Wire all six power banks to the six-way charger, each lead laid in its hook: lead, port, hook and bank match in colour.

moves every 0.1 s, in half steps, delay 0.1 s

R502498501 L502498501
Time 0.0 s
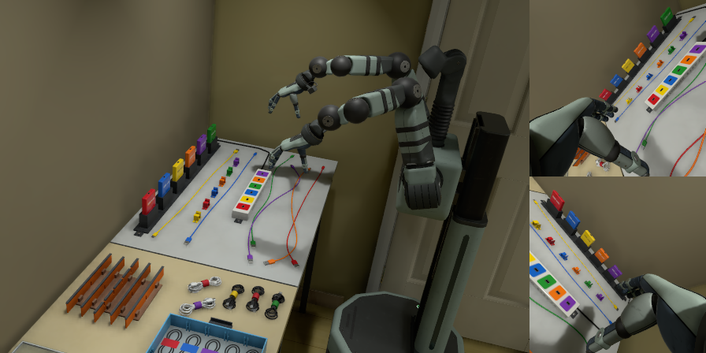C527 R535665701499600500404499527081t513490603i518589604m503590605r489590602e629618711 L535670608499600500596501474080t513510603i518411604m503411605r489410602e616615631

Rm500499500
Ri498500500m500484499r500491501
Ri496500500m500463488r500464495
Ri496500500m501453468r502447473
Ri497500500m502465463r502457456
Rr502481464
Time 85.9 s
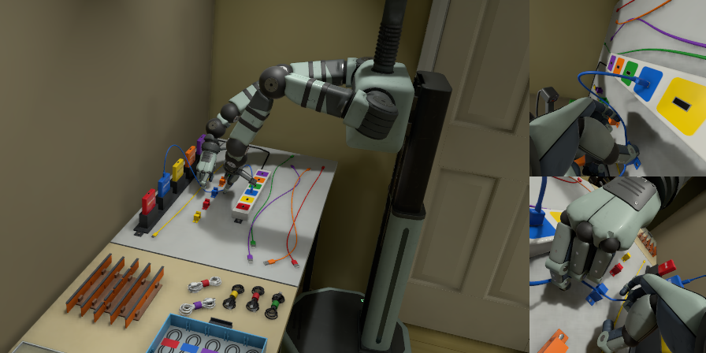C527 R474724669500600500473500404030t513511591i513569591m505537563r492534556e533637718 L491720665467594509473500404030t512490604i512432605m505464562r492466556e521613627

R501418503 L507422499
R505416502 L508418493
R510414502 L507418490
R514414504 L505418485e525436478
R517412506 L505414478e527434464
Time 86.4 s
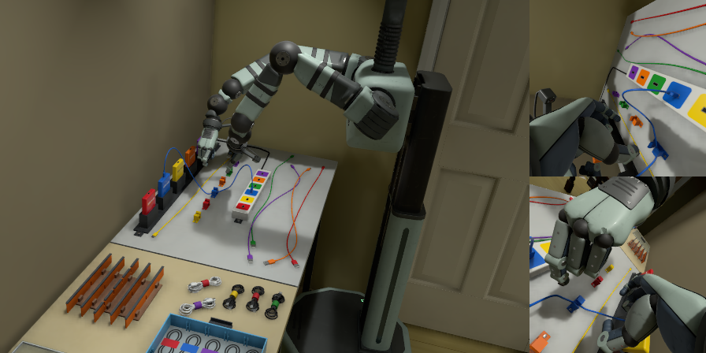C527 R474702669500600500473500404029t513511591i513569591m505536562r492534556e533621725 L493700664467594509473500404030t512490604i512432605m505464562r492466556e528595627

R522412505 L508414477
R522410505 L508414477
R521412507 L506416476
R521420507 L506422476
R514450504 L504450486
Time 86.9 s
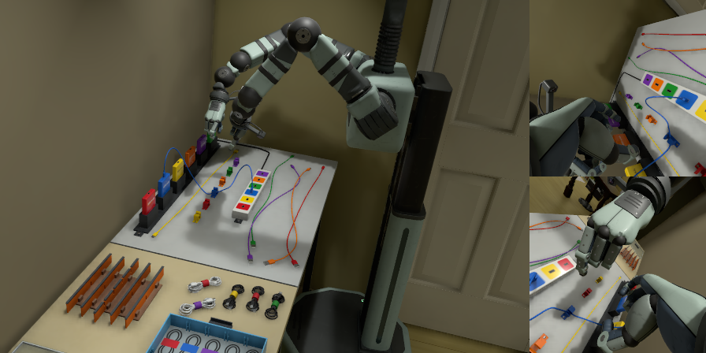C527 R479678671500600500473500404029t513511591i513569591m505536562r492534556e539604732 L494676657467594509473500404030t512490604i512432605m505464562r492466556e538577619

R504482500 L502484495
hold
hold
hold
hold
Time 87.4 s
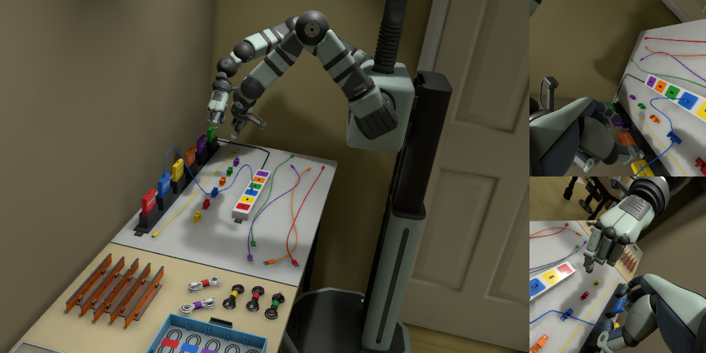C527 R480671672500600500473500404029t513511591i513569591m505536562r492534556e541600733 L494670656467594509473500404030t512490604i512432605m505464562r492466556e541573618

R506498501 L506498501
Re497508501 L506498501
R503498499
hold
hold
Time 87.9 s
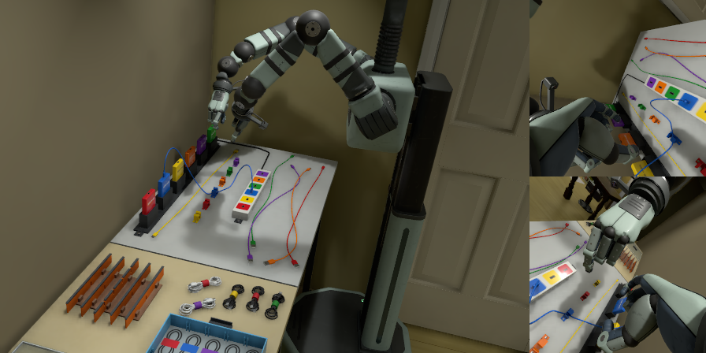C527 R480671672500600500472500404029t513511591i513569591m505536562r492534556e541600734 L495670656467594509473500404030t512490604i512432605m505464562r492466556e541573618

hold
L503498499i500499500
Lt500504501i500494501
Lt500512501i500487501
Lt500517499i500483499
Lt500516498i500486498
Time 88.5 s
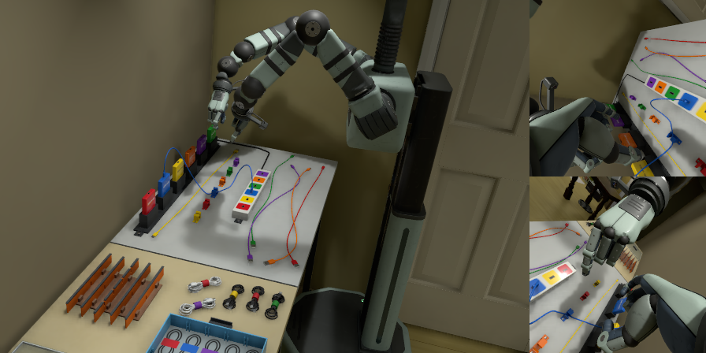C527 R480671671500600500473500404029t513511591i513569591m505536562r492534556e541600734 L495670656467594509473500404043t512498605i512421606m505464562r492466556e541573618

hold
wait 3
Rt500500501i499500502
Rt502497506i499505508
Rt503490512i499513513
Rt499483511i500516510
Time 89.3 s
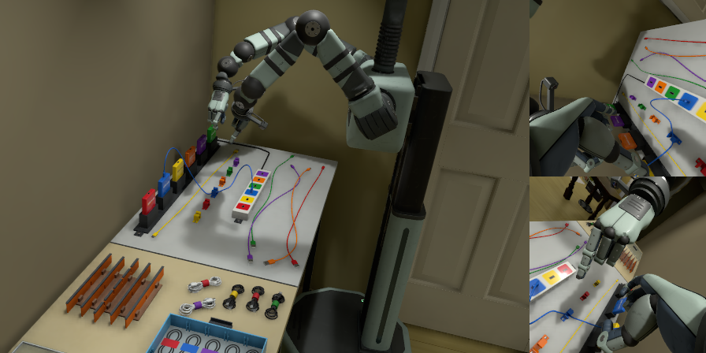C527 R480671671500600500473500404031t513510592i512570594m505536562r492534556e541600734 L495670656467594509473500404060t512511603i512412604m505464562r492466556e541573618

Rt500483506
Rt499490501i501506500
Ri501503500
Rt499498500
Ri500501500
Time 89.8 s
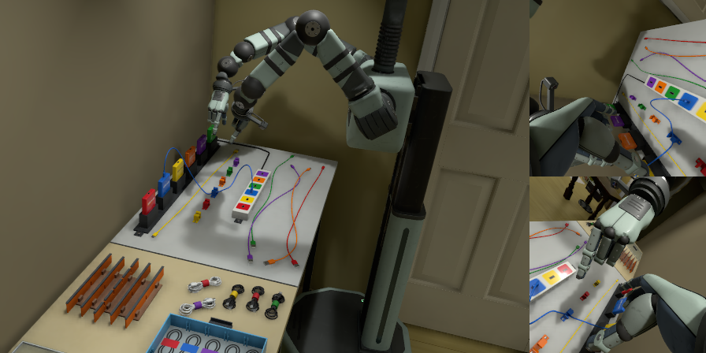C527 R480671671500600500473500404058t514491603i513588604m505536562r492534556e541600734 L495670656467594509473500404060t512511603i512412604m505464562r492466556e541573618

hold
B500500499
B496502492
B490506479
B484510464
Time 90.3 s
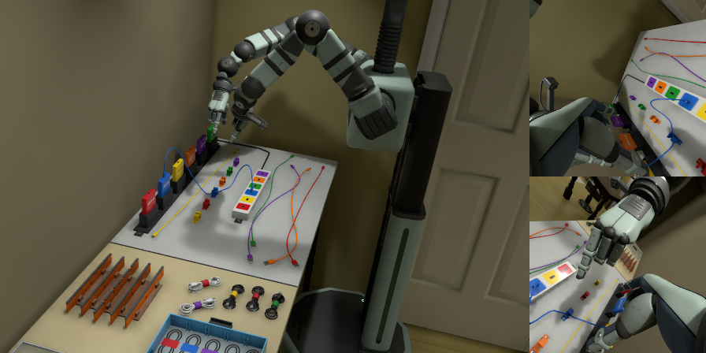C527 R481671672500600500472500404061t513490603i513589604m505536562r492534556e542600734 L495670656467594509472500404060t512511603i512412604m505464562r492466556e542573618

B478514451
B473517441
B470519434
B469520430
B470521429
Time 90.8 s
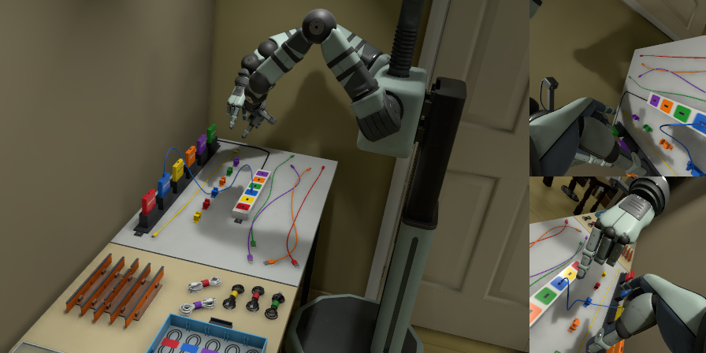C527 R498671688500600499454500411061t513490603i513589604m505536562r492534556e569600737 L509670670469594515454500411060t512511603i512412604m505464562r492466556e547572623

B471520433
B474517440
B478514451
B484510463
B490506477
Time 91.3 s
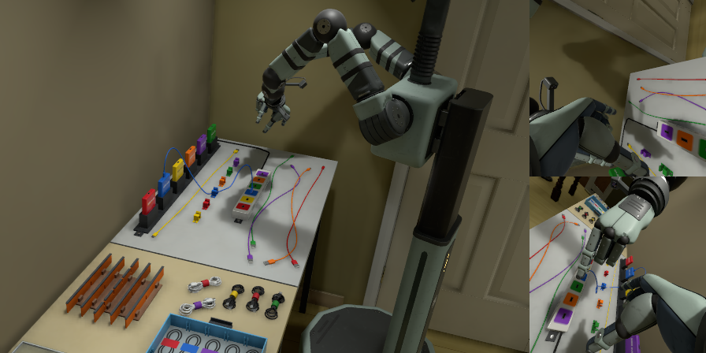C527 R522671702500600500434500425061t513490603i513589604m505536562r492534556e603600732 L528670681474594522434500425060t512511603i512412604m505464562r492466556e554573628

B496502491
hold
hold
hold
hold
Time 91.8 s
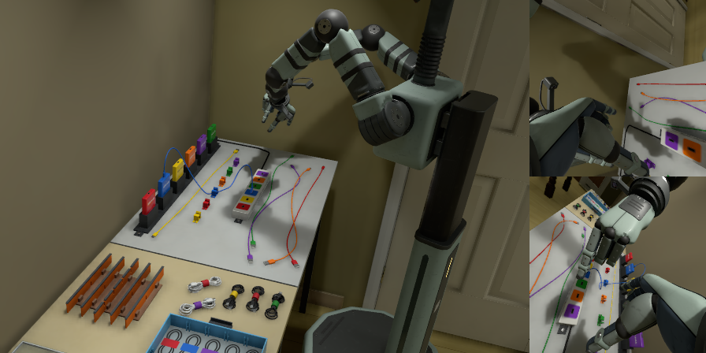C527 R526672704500600499431500428061t513490603i513589604m505536562r492534556e608600731 L531670684475594523431500427060t512511603i512412604m505464562r492466556e555573628

hold
hold
hold
hold
R503500499
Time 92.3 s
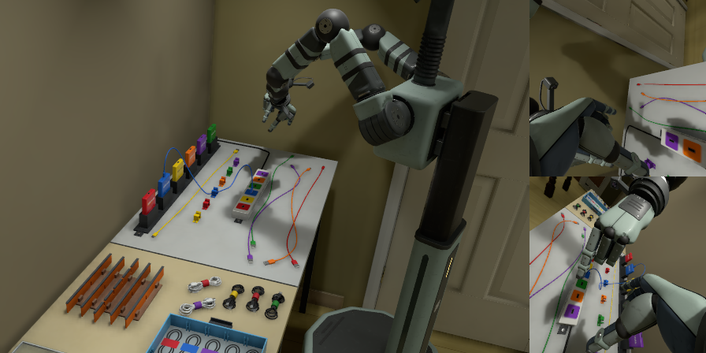C527 R527671704500600499431500428061t513490603i513589604m505536562r492534556e609600731 L532670683475594523431500427060t512511603i512412604m505464562r492466556e555573628

R501498503498504499500t500502501i500498501 L499498497500496500500t500498501i500502501
R494500517494514499500t500505501i500495501 L484500497502484496500t500495501i500506501
R485504533490526498500t500508501i500492501 L469504497502470495500t500492501i500509498
R482506540486530496500t500510501i500490501 L463506499501466494500t500490497i500510493
R482504540486530496500t500510500i500490500 L461506498501464494500t500490494i500509489
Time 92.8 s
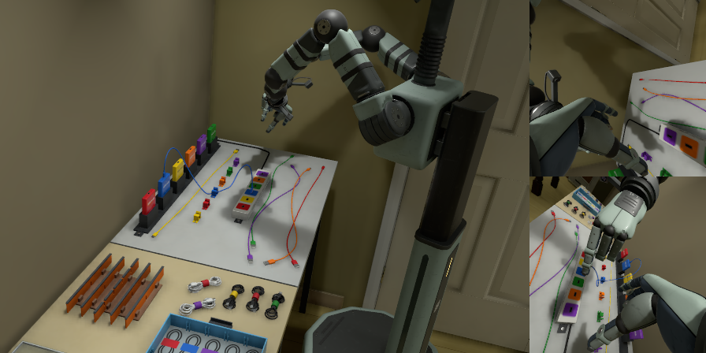C527 R525672708501600495424497435054t513493604i513584605m505536562r492534556e609602732 L528670683475594521440502420053t512507604i512419605m505464562r492466556e554573627

R485504539486530496500i500490500 L462504496501464492500t501493494i501509489
R485504539486532496500t500504499i500489500 L465504495503464493500i501509493
R485504539486532496500t500503498i500489500 L464504497502464495500i501510497
R485504539486530496500t500506499i500489500 L464504497501466494500t499505490i501510499
R485506539486530496500t500509500i500495500 L462502496501466494500t499500488i501510500
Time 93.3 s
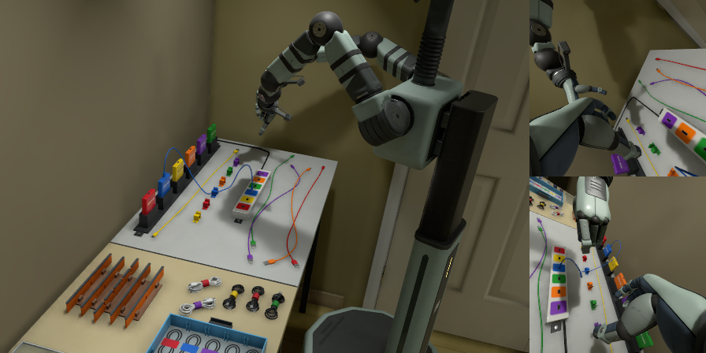C527 R520673719501598481408494461034t513505605i513567605m505536562r492534556e609608735 L517672682475596514471507404031t514492604i513435592m505464562r492466556e551574626

R483506538488532497500t500511500i500495500 L461504498502464495500t500495491i501505500
R483504538488532497500t500511500i500496500 L462504496502464495500t500492494i500505500
R485504539486530496500t500504500i500494499r500500499 L462504496501466492500t500490497i500504500
R485504537486530496500t501515497i502481495m500500498r500500498 L462504496501466492500t501490499
R485504537486530496500t500501500i499500500m500501500r500501500 L462504496501464494500t501489500
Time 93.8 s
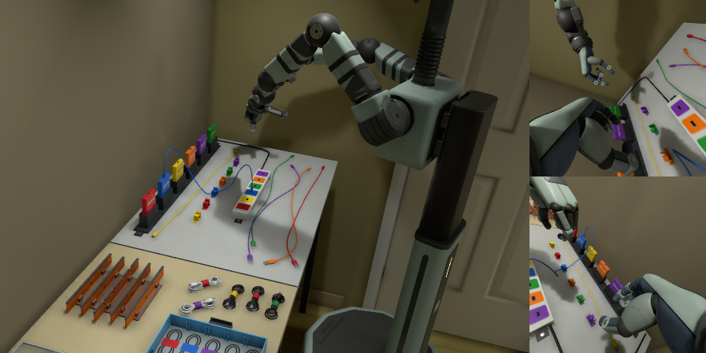C527 R514675730498595469401494490016t513518604i513558605m505536562r492534556e608614735 L506673682479597508505509401020t513487591i514445592m505464562r492466556e549576626

R485504539488530497500t499500500i500502501r500500501 L462504496502464495500t501492500
R485504537488532497500t499497501i499509502m500500501r500500501 L464504497502464495500t500498499i501506498m500500499r500500499
R484504537486532496500 L462504496501466494500t500503500i500501500m500500501r500499500
R487504534488528497500 L462504496501466494500t501500500i500499500m500500501r500499500
R494502517494516499500 L461504498501464494500t501497500m500500501r500500501
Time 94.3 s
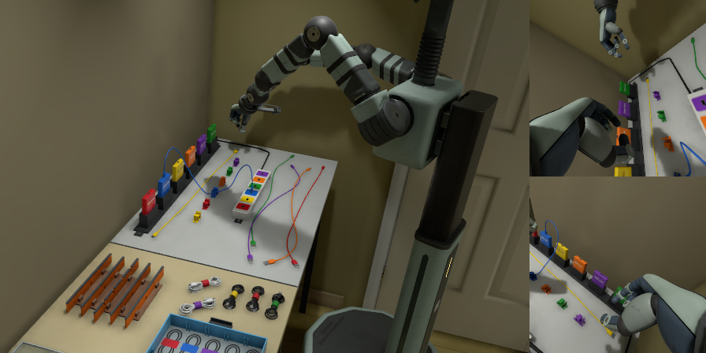C527 R509676741490590458402499521013t513521604i513556605m505537562r492534556e605619733 L495675681484599503538509408008t514478590i515450591m505464562r492466555e548578628

L462504496501464494500t501495500
R504498500 L462502496502466495500t500494497i501507497m500500498r500500499
R503498497500500500500 L462504496502466495500t500499500i499500500m500500499r500500499
L463506494501464494500t500498499i500502499
L462504496501464494500t500501501i500497501m500500501
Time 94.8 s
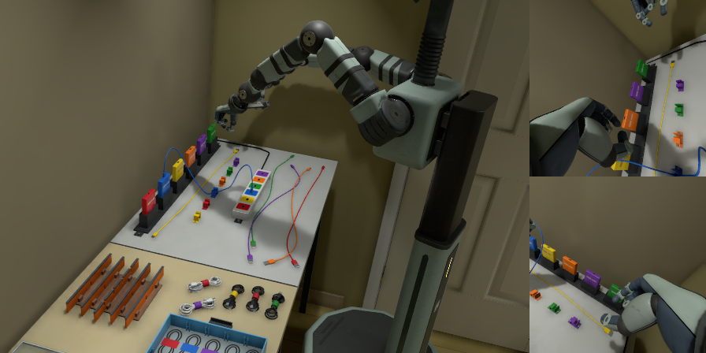C527 R508677743487589456404500528013t513521604i513557605m505537562r492534556e604620732 L484677681490599500567507426003t515473589i515451590m505464561r492466555e546582630

L462504496501466494500i500498501
R505498498 L465508495502468495500r500500501
L468514494502470495500
L471522496501472494500
L477530496500478496500
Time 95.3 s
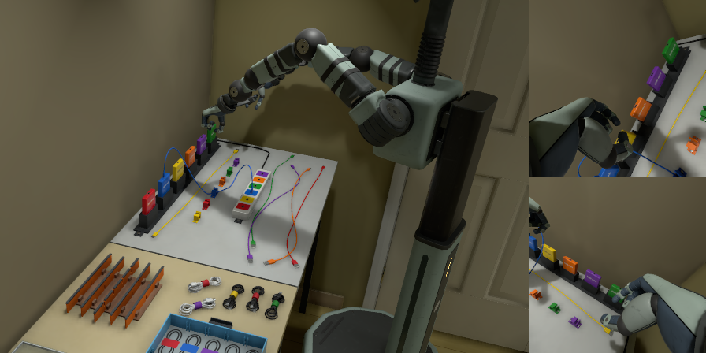C527 R508677743488589456404500528013t513521604i513557605m505537562r492534556e604620733 L474679680497600500587503451005t515474590i515448592m505464562r492466556e543589633

L482540496501482498500
L486548498501486498500
L492556499500490500500
L497564497
L501572498
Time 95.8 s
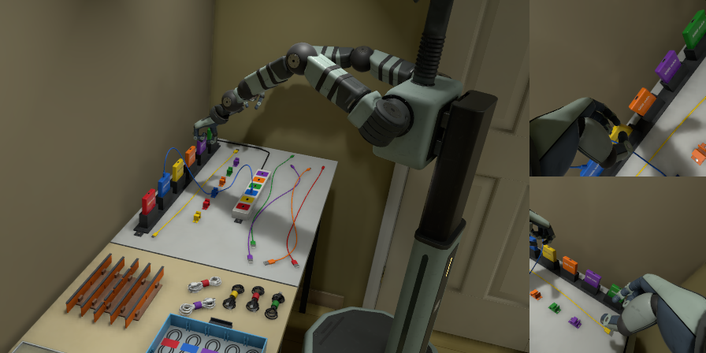C527 R508677743488589456404500528013t513521604i513557605m505537562r492534556e604620733 L469691680500600499594500466005t515474590i515447592m505464562r492466556e539600636

L502574496
L502574496
L503572497
L503562499
L503538499
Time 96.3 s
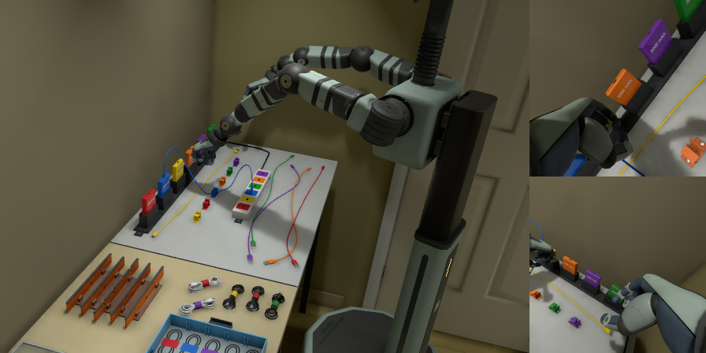C527 R508677743488589456404500528013t513521604i513557605m505537562r492534556e604620733 L469712680500600499594500466005t515474590i515447592m505464562r492466556e535616639

L503514497
L503502499
hold
hold
hold
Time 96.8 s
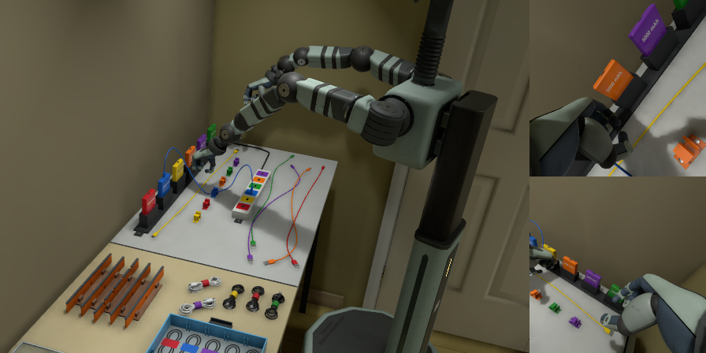C527 R508677743487589456404500528013t513521604i513557605m505537562r492534556e604620733 L469717680500600500594500466005t515474590i515447592m505464562r492466556e535622639

hold
L502516496500496500500
L502532495500492500500
L504538495500492500500
L503536497500494500500
L503534497
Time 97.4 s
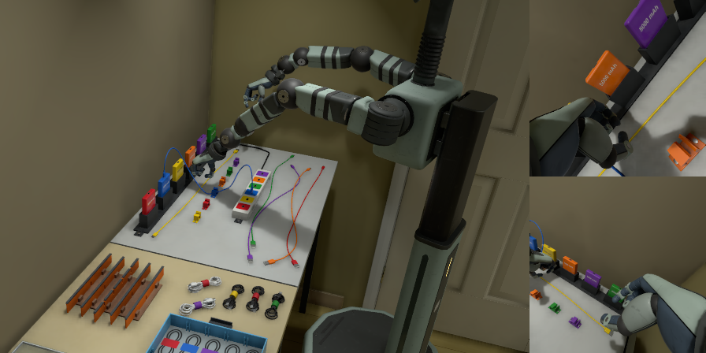C527 R508677743488589456404500528013t513521604i513557605m505537562r492534556e604620733 L469723680500600500595500470005t515474590i515447592m505464562r492466556e535628639

L503530497
L503522497
R503498497 L503516497
hold
L503502497
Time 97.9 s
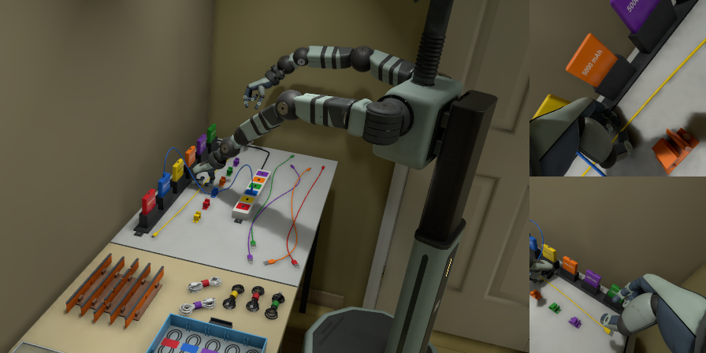C527 R508677743487589456404500528013t513521604i513557605m505537562r492534556e604620733 L469731679500600500596500471005t515474590i515448591m505464562r492466556e536636639

hold
Li499499501
Lt500498500i500501501
Lt500495500i500504501
hold
Li501504500
Lt500498500i501504500
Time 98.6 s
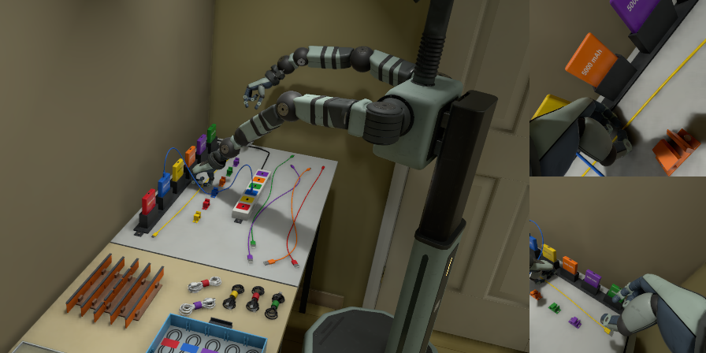C527 R508677743488589456404500528013t513521604i513557605m505537562r492534556e603620732 L468731680500600500596500471000t515470590i515451591m505464562r492466556e536636639

Lt499498500i500504500
Lt500497500i500504501
Lt500497500i500504500
Lt500496500i500504500
Lt500496500
Lt500500499i500501500
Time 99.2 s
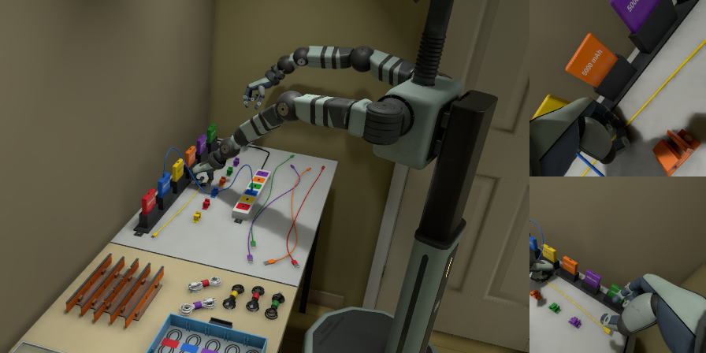C527 R508677743487589456404500528013t513521604i513557605m505537562r492534556e603620732 L468731680500600500596500471000t514467591i516456592m505464562r492466556e536636639

Lt501497498i501503498m500500499r500500499
Lt501494497i501506497m500500498r500500497
Lt501493496i501507496m500500497
Lm500500497
Lm500500497r500500498
Lm500500497r500500498
Lr500500498
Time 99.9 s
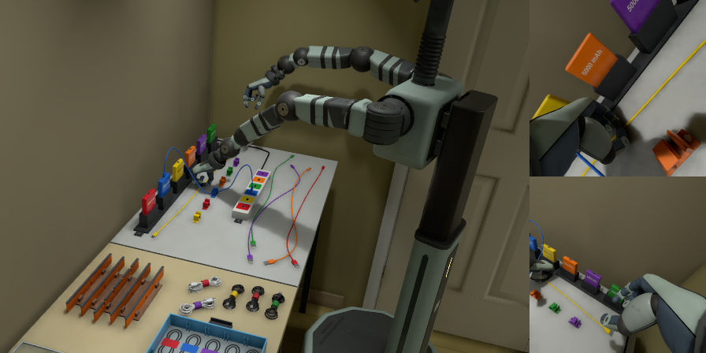C527 R508677743488589456404500528013t513521604i513557605m505537562r492534556e603620732 L468731680500600500596500471000t514467590i516456592m505464558r492466552e536636639

Lm500500497r500500498
Lr500500498
L504494495m500500498r500500498
L504482495m500499498r500499498
L503460499r500499498
L503446499
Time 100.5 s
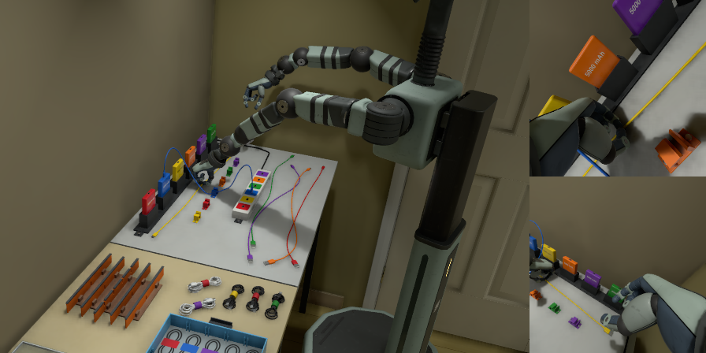C527 R508677743488589456404500528013t513521604i513557605m505537562r492534556e603620732 L469729679500600499596500471000t515467591i516456592m506463554r492465548e535634639

L505434504500502500500m500499499r500499499
L508430512499506502500
L513428530498516504500
L518428548498526505500
L521426555496532505500
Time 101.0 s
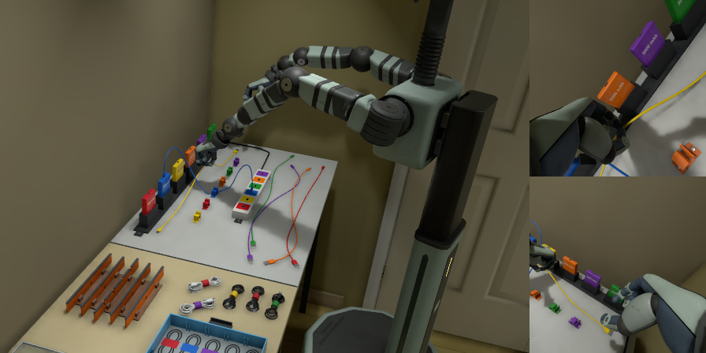C527 R508677743488589456404500528013t513521604i513557605m505537562r492534556e604620732 L470711684498600499593502463000t515467591i516456592m506462553r492464547e536618641

L525426557495534506500
L523426556497534507500
L522426554498532505500
L519424546498532505500
L516422538497534507500
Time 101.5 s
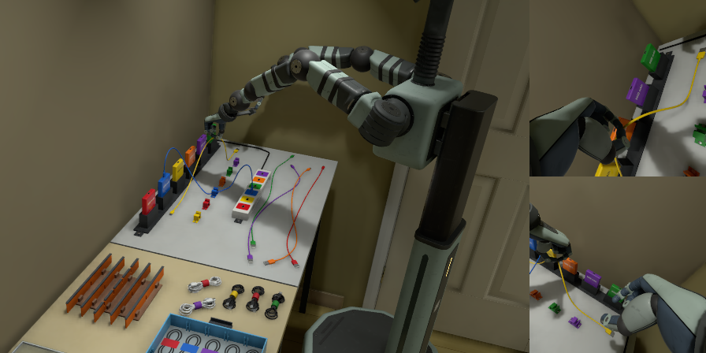C527 R508677743488589456404500528013t513521604i513557605m505537562r492534556e604620732 L476691700491600497577505436000t515467591i516456592m506462553r492464547e543606644

L515420526497534507500
L512418516497534507500
L511418509497534507500
L511416505498534505500
L511416500496534505500
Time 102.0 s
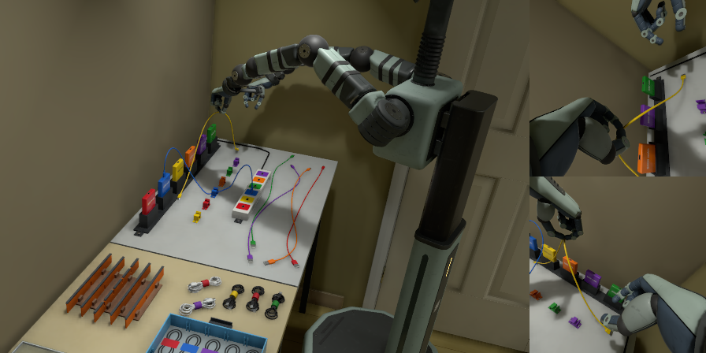C527 R508677743488589456404500528013t513521604i513557605m505537562r492534556e604620732 L479669706482598497552507415000t515467591i516456592m506462553r492464547e547594641

L511418496497534507500
L514418489497534507500
L515418481497534507500
L516420474498532505500
L516422470496532505500
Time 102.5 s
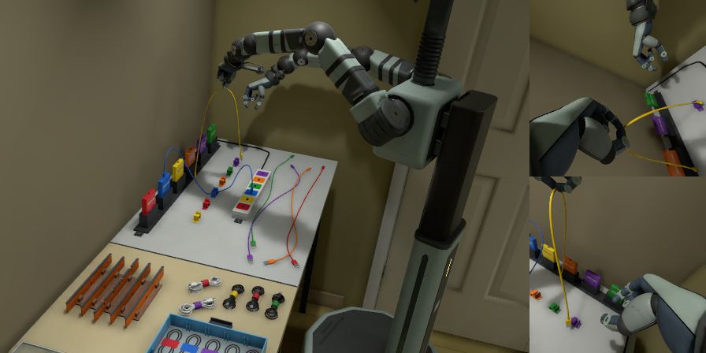C527 R508677743488589456404500528013t513521604i513557605m505537562r492534556e604620732 L482646704475597501521506402000t515467591i516456592m506462553r492464547e548583634

L517420468495532506500
L517420466497530507500
L518422464498530505500
L518422464498532505500
L518422464497532507500
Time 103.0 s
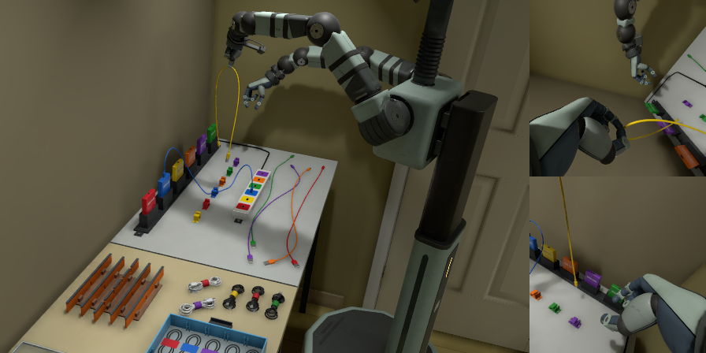C527 R508677743487589456404500528013t513521604i513557605m505537562r492534556e603620732 L486624695469595505491503400000t515467591i516456592m506462553r492464547e549574624

L517426468497530507500
L511454481498518504500
L504484491
hold
hold
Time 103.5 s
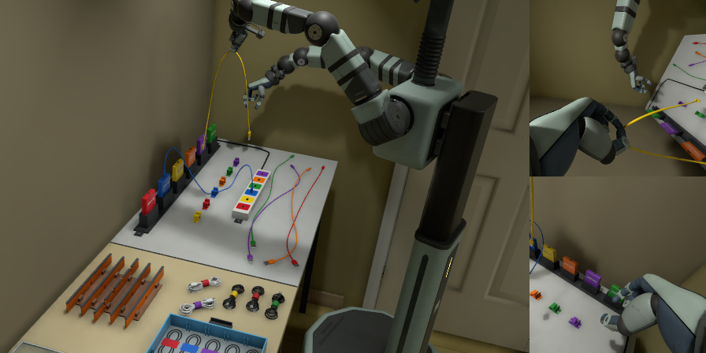C527 R508677743488589456404500528013t513521604i513557605m505537562r492534556e603620732 L488612690467594509474500403000t515467591i516456592m506462553r492464547e547573617

L504500500
hold
L504500500
hold
L504500500
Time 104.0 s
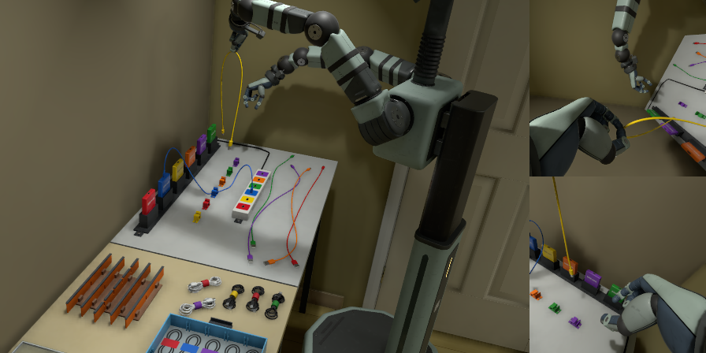C527 R508677743488589456404500528013t513521604i513557605m505537562r492534556e603620732 L488612690467594509474500403000t515467591i516456592m506462553r492464547e547573617

hold
hold
hold
hold
hold
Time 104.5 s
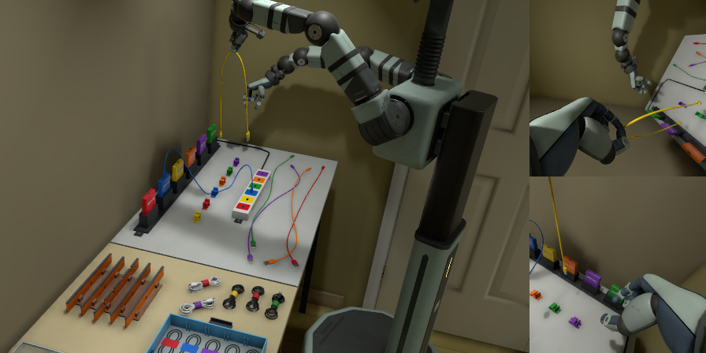C527 R508677743488589456404500528013t513521604i513557605m505537562r492534556e603620732 L488612690467594509474500403000t515467591i516456592m506462553r492464547e547573617

hold
hold
hold
hold
hold
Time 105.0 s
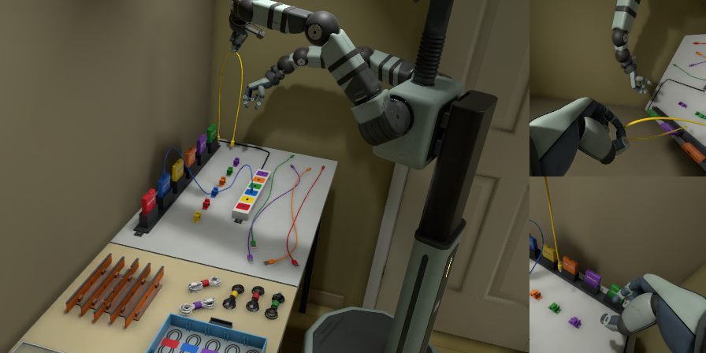C527 R508677743488589456404500528013t513521604i513557605m505537562r492534556e603620732 L488612690467594509474500403000t515467591i516456592m506462553r492464547e547573617

hold
hold
hold
hold
hold
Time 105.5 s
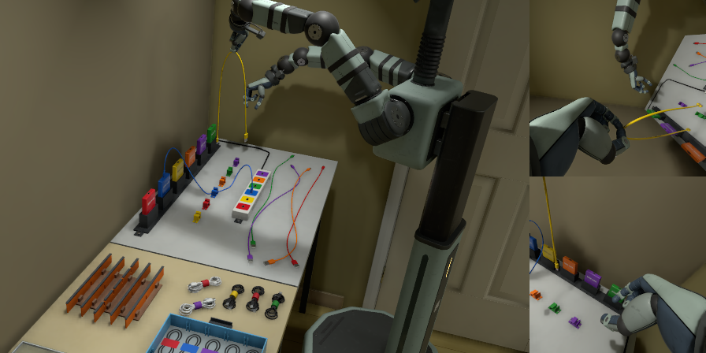C527 R508677743488589456404500528013t513521604i513557605m505537562r492534556e603620732 L488612690467594509474500403000t515467591i516456592m506462553r492464547e547573617

B504503505
B513510517
B524520532
B532527543
B537532549
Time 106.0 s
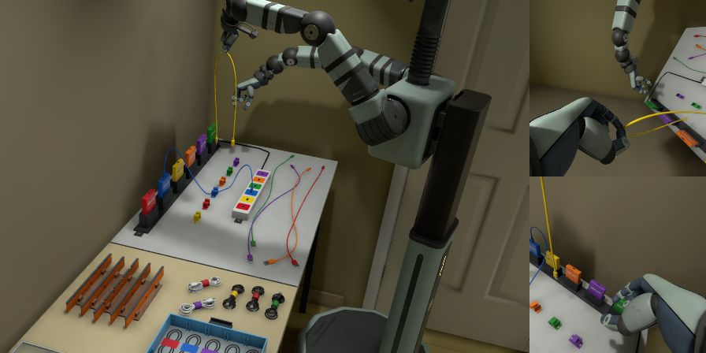C527 R493676734490589455402499521013t513521604i513557605m505537562r492534556e591621730 L477611680466594506481500402000t515467591i516456592m506462553r492464547e541573612

B537532550
B533528545
B525521535
B514513521
hold
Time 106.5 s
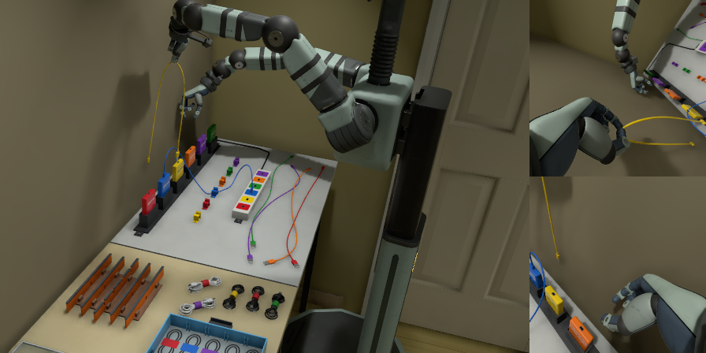C527 R452677705498589455400500505013t513521604i513557605m505537562r492534556e551620718 L445613648466594502497501400000t515467591i516456592m506462553r492464547e522572592

hold
hold
hold
hold
hold
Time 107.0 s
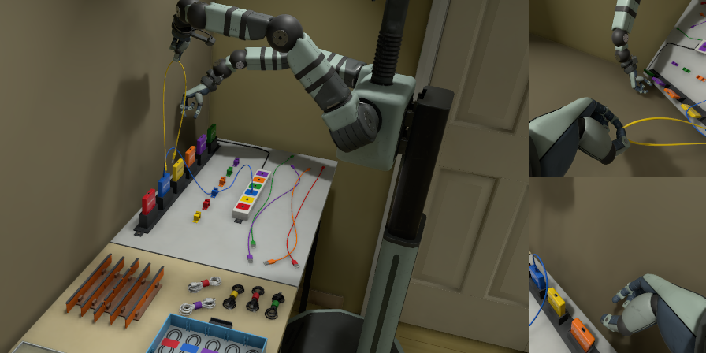C527 R453677705498589455400500505013t513521604i513557605m505537562r492534556e548620716 L447612649465594501497500400000t515467591i516456592m506462553r492464547e520573591

hold
hold
hold
hold
hold
